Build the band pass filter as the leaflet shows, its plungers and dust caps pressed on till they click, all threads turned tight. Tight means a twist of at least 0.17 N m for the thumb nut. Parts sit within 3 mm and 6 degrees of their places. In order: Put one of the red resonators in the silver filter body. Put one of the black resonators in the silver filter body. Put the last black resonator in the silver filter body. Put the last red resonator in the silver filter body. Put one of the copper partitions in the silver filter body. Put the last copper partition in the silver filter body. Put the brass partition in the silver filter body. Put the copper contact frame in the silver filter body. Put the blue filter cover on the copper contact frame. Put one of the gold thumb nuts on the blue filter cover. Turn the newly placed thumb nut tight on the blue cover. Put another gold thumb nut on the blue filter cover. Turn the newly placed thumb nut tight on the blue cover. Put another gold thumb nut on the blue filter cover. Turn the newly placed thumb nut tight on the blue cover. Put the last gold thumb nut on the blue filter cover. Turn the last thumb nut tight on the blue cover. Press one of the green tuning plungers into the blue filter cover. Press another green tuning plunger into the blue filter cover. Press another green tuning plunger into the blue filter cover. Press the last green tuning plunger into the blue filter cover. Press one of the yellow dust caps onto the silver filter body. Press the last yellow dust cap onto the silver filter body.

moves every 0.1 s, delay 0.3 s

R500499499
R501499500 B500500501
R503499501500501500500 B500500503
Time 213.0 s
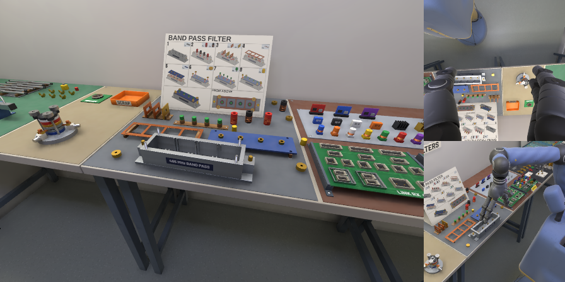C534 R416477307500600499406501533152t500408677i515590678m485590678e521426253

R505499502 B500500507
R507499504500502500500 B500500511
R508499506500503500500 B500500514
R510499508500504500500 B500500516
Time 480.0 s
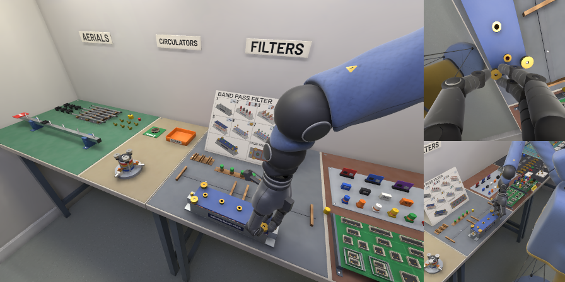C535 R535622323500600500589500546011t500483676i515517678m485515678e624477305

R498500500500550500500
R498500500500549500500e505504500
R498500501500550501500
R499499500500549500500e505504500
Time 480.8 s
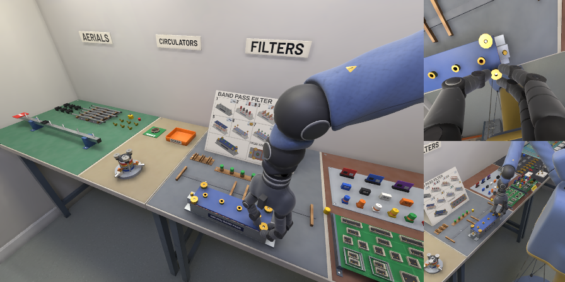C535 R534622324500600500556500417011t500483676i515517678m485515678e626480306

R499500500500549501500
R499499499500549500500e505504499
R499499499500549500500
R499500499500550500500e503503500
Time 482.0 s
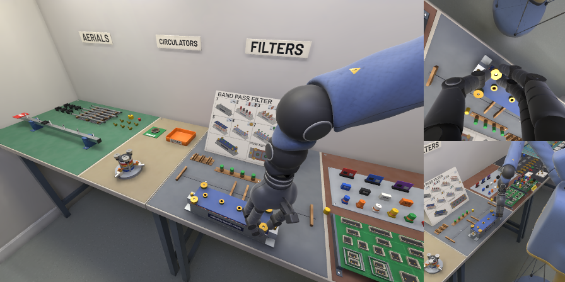C535 R536622323500600500400500502011t500483676i515517678m485515678e629483307

R498499499500547500500
R498499499500546500500t500512496m500492497e503503500
R498499499500533500500t500505498i500496498m500496498
R498499499500514500500t500499500i500501500m500501500
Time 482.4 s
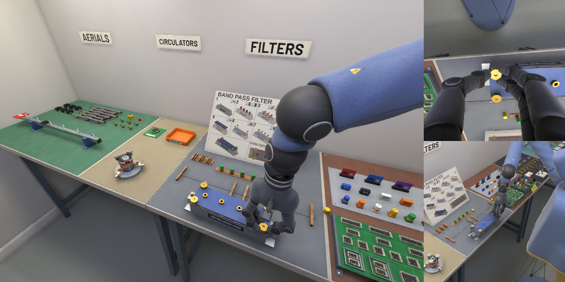C535 R536622323500600500425500566011t500482676i515516678m485515678e629484307

Rt500499500i500502500m500502500
Rt500498500i500503500m500503500
Rt500498500i500503500m500503500
hold
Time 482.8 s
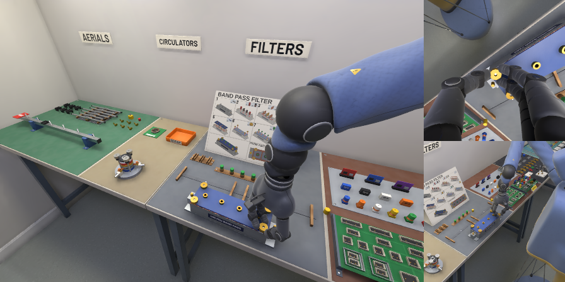C535 R536622322500600500456501590013t500481677i515517678m485516678e629484307

hold
Rm500502500
hold
Rt500499499
hold
Rt500499500
hold
R499498500501486500500
R499495500501467500500e502497495
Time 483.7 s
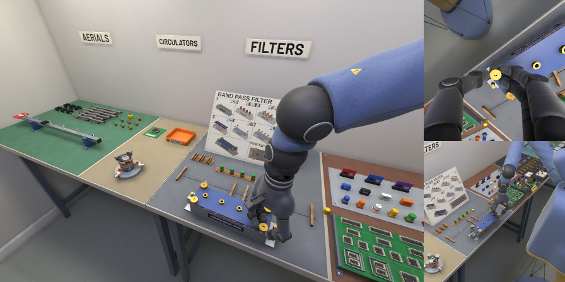C535 R536622322500600500455500590020t500478676i515520678m485521678e629484307

R499494500500455499500e501495496
R499495500500452499500e501497497
R499497501500452500500e503499497
R500499501500453500500
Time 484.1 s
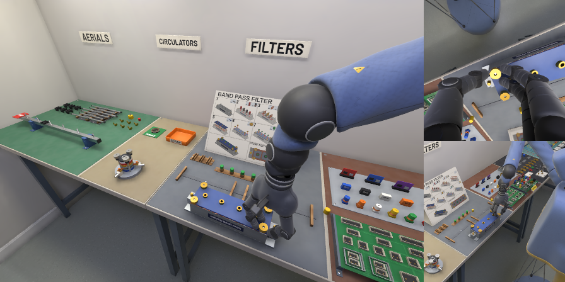C535 R536621323500600500423500564021t500477677i515520678m485521678e629483306

R499499501500452500500e502500498
R499499500500451500500
R498498500501452500500e501499498
R498499501501452500500
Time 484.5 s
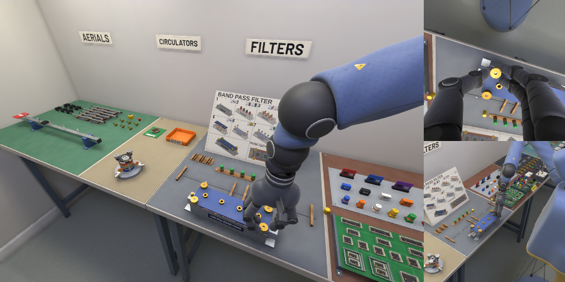C535 R536621323500600500400500498021t500477677i515520678m485521678e629482305

R498499501501452499500e499499500
R498499500500452499500
R497499500500452500500e500498498
R497499500500452500500
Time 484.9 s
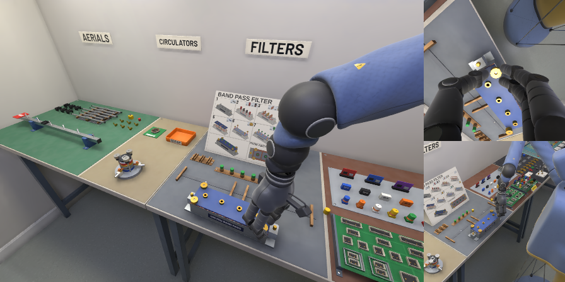C535 R536621324500600500426500433021t500477677i515520678m485521678e629481305

R498499500501451500500
R498499499500451500500e500499499
R498499499500452499500
R497499499501453499500
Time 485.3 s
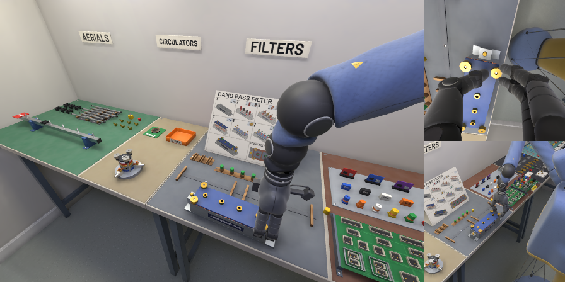C535 R535621324500600500488500401021t500477677i515520678m485521678e628480305

R497499499500452500500e500499499
R498499499500452500500
R498499498500451500500e500498498
R498499498500452500500
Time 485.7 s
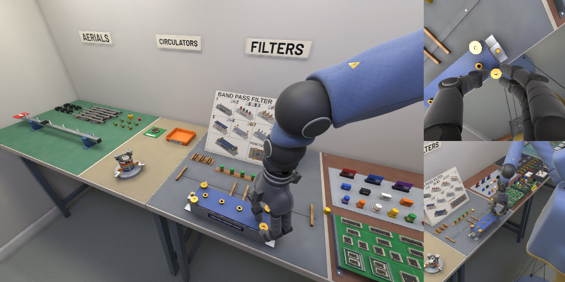C535 R535621324500600500556500417021t500477677i515520678m485521678e626479305

R498499498500452500500e501499498
R498499498501451500500
R499499498501452500500e501498498
R499498498500452500500
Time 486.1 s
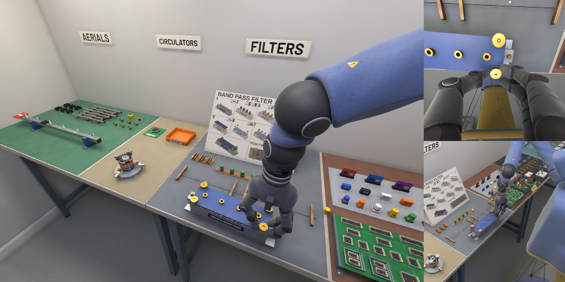C535 R534621323500600499597500475021t500477677i515520678m485521678e625477304

R499499498500452500500e501499499
R499501499500451500500
R500502499500452500500e501501500
R500503499500452499500
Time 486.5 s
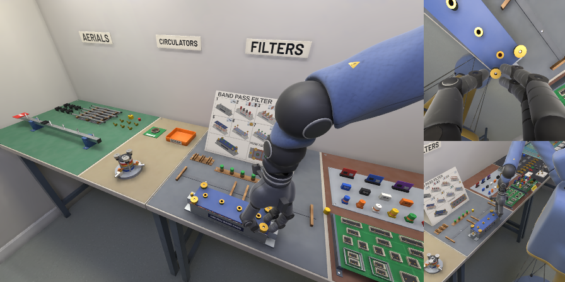C535 R535621323500600500589500545021t500477677i515520678m485521678e625476304

R500503498501451499500
R499503498500462500500t500505500i500495500m500496500e502503500
R499501499500482500500
R499499500500496500500t500505500m500496500
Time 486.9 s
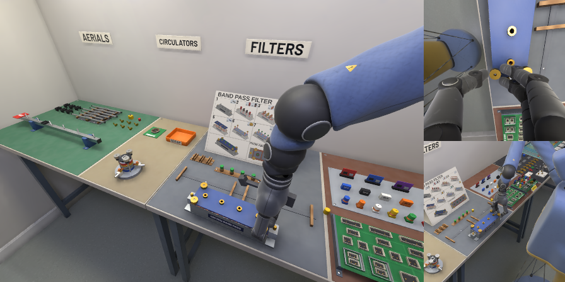C535 R535622322501600500538500593021t500477677i515520678m485521678e624477305

Rt500500499i500499500m500496500
Rt500506498i500496499m500497499
Rt500512495i500492497m500493497
Rt500517493i500488495m500490495
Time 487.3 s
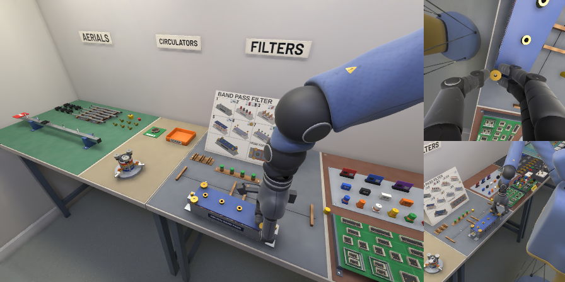C535 R535623322500600500522500598015t500480677i515517678m485518678e624476304

Rm500490496
hold
hold
R498498500500520500500
R498498500500540500500e503503500
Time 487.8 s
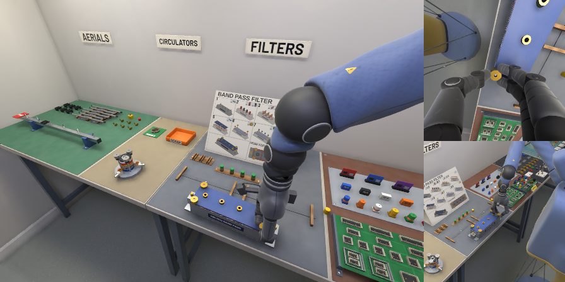C535 R535623322500600500522500597011t500482676i515515677m485516677e624476305

R498497500500548500500
R498497500500548500500e503502500
R498497500500548500500
R498497501500548500500e503502499
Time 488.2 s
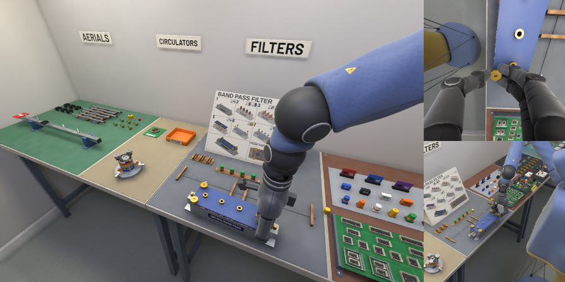C535 R535623322500600500557500582011t500482676i515515677m485516677e624477305

R499497501500548500500
R499497500500548500500e504503499
R499497500500549500500
R499497500500548500500e505503499
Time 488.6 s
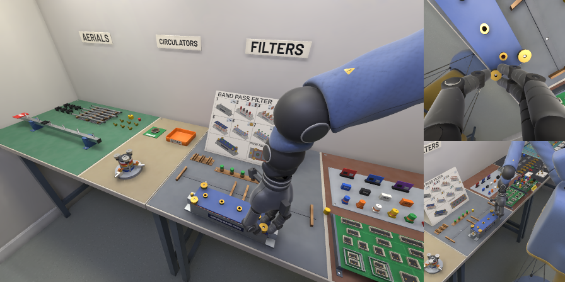C535 R534623323500600500597500525011t500482676i515515677m485516677e625478305

R499497500500548500500
R499497500500548500500e504503499
R499497500500548500500
R499497500500549500500e505502498
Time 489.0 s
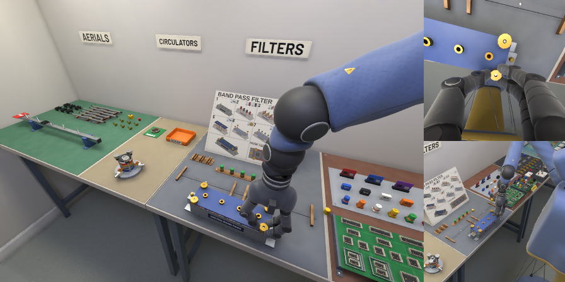C535 R535623323500600500585500447011t500482676i515515677m485516677e626480306

R500497500500548500500
R500497499500548500500e505502498
R499497499500548500500
R499497499500548500500e504503499
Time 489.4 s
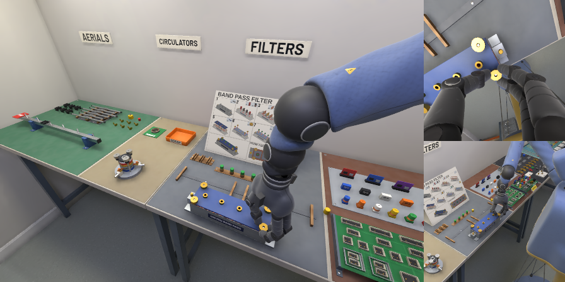C535 R535623324500600500538500407011t500482676i515515677m485516677e627480306

R499497499500549500500
R499497499500548500500e505502498
R499497499500548500500
R499497499500548500500e504502498
